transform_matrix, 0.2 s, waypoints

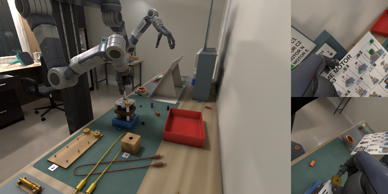R 381 -28 956, 0 0 -100, -49 87 0, 8, tips 15 31 124, 15 63 125, 6 45 62, -10 43 55, -22 42 51. L 331 449 1134, 0 0 -100, -100 0 0, 96, tips 15 12 123, 21 -106 124, 4 -106 125, -13 -107 122, -28 -104 102. Base. Camera 855 -502 1202, -53 75 -39, 81 59 2
right matrix: -0.871 -0.492 -0.002 0.381 -0.492 0.871 -0.001 -0.028 0.002 0.000 -1.000 0.956; gripper: 0.008; thumb: 0.015 0.031 0.124; index: 0.015 0.063 0.125; middle: 0.006 0.045 0.062; ring: -0.010 0.043 0.055; little: -0.022 0.042 0.051
left matrix: 0.000 -1.000 -0.002 0.331 -1.000 0.000 -0.002 0.449 0.002 0.002 -1.000 1.134; gripper: 0.096; thumb: 0.015 0.012 0.123; index: 0.021 -0.106 0.124; middle: 0.004 -0.106 0.125; ring: -0.013 -0.107 0.122; little: -0.028 -0.104 0.102
base: 0.000 0.000 0.000

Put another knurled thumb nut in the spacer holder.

right matrix: -0.871 -0.491 -0.005 0.380 -0.491 0.871 -0.001 -0.030 0.005 0.002 -1.000 0.985; gripper: 0.000; thumb: 0.017 0.050 0.117; index: 0.018 0.045 0.119; ring: -0.010 0.044 0.055
left matrix: 0.000 -1.000 -0.001 0.331 -1.000 0.000 -0.002 0.448 0.002 0.001 -1.000 1.133
base: 0.000 0.000 0.001
